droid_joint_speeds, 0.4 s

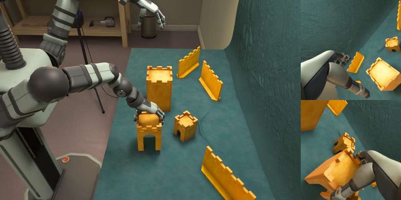R joints 129 8 55 100 51 1 -9, 535 -21 160, -4 -4 -100, 99 16 -4, 81, tips 14 -16 101, 18 93 101, 4 92 105, -10 91 102. L joints 159 31 51 78 74 -30 -48, 521 262 431, 0 0 -100, -100 0 0, 81, tips 13 10 103, 18 -89 104, 3 -89 105, -11 -90 102. Torso joints 644. Camera 601 -641 822, -7 74 -66, 100 8 -1

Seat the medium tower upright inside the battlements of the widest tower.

[-0.08, -0.02, -0.05, 0.01, -0.05, 0.10, 0.02, 0.00, 0.000, 0.000, 0.000, 0.000, 0.000, 0.000, 0.000, 0.000, 0.000, 0.000, 0.000, 0.000, 0.00, 0.00, 0.00, 0.00, 0.00, 0.00, 0.00, 0.00, 0.000, 0.000, 0.000, 0.000, 0.000, 0.000, 0.000, 0.000, 0.000, 0.000, 0.000, 0.000, 0.000]
